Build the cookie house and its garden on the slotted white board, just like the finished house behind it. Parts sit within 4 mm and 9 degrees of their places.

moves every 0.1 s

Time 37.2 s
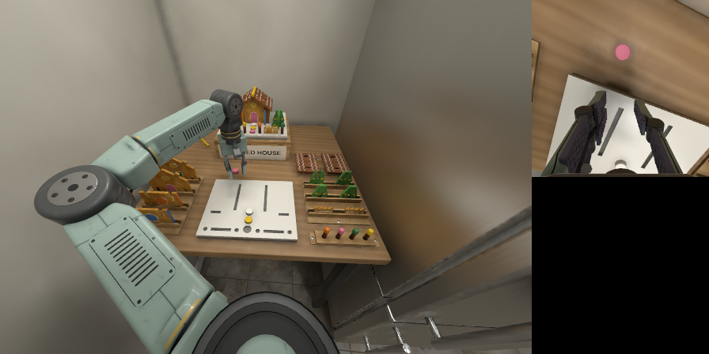C543 R475602377501600499594500535038e430552297 E500543

R486504548501487501500
R489508538502490501500
R493513524502495501500
R496513512
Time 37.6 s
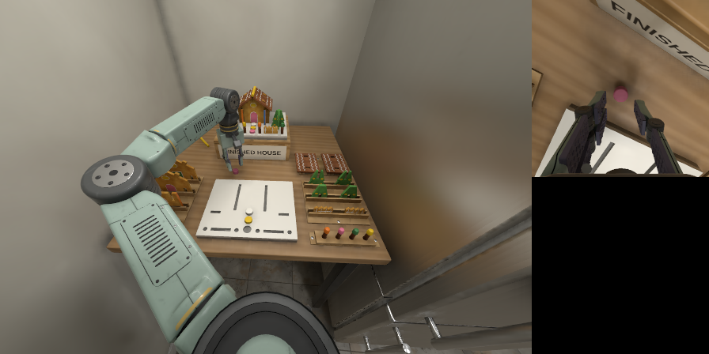C543 R471606390500600499589500546038e437554307 E500543

hold
hold
hold
R500506500500499500500
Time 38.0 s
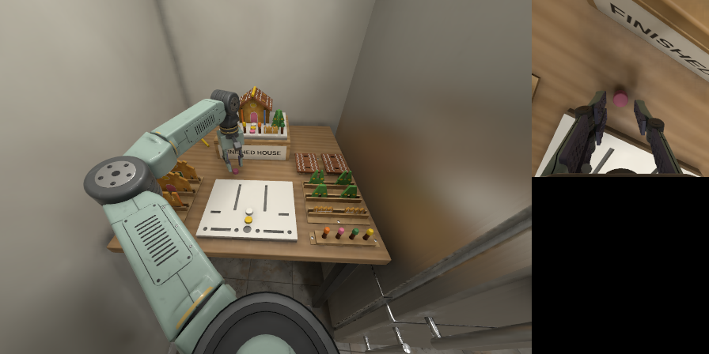C543 R470607391500600500589500546038e438555307 E500543

R500513500
R500515500
R500510500
R500505500
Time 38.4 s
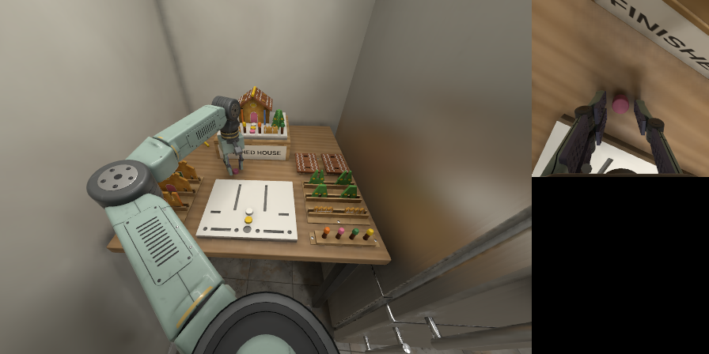C543 R470612391500600500589500546038e437557307 E500543

hold
hold
R500500500500500500476
hold
hold
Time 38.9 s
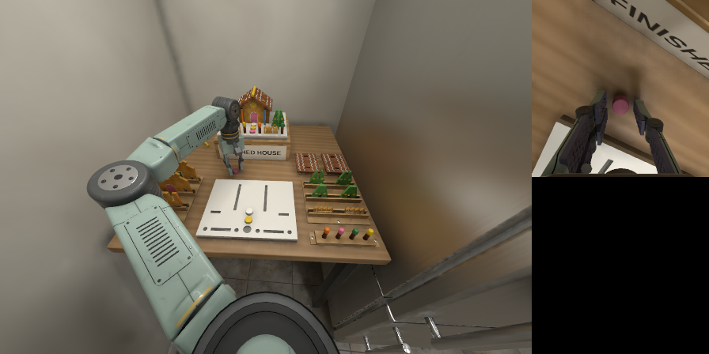C543 R470612391500600500589500546036e437557307 E500543

hold
hold
hold
R501493496
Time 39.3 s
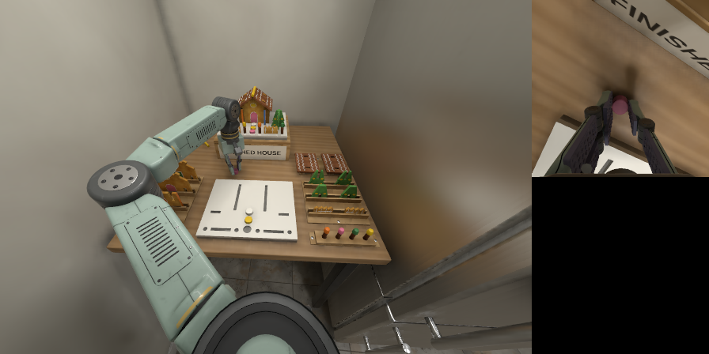C543 R470612391500600500589500546021e437557307 E500543

R503481491
R506474478500503500504
R510477461500509499500
R512484449500513499500
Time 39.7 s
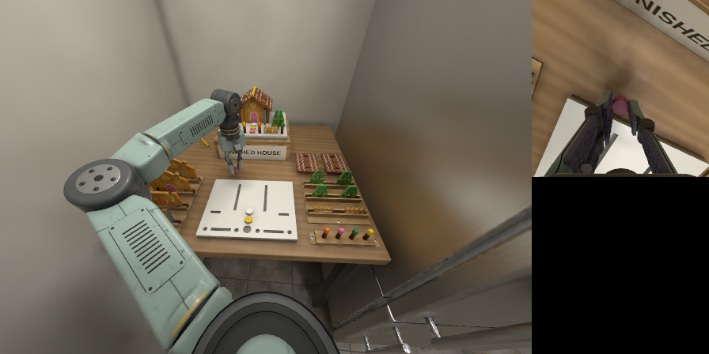C543 R473604382500600501591500542021e433553301 E500543

R514490443499513500500
R514493443499512500500
R515494443499512500500
R514494443498513499500e485495468
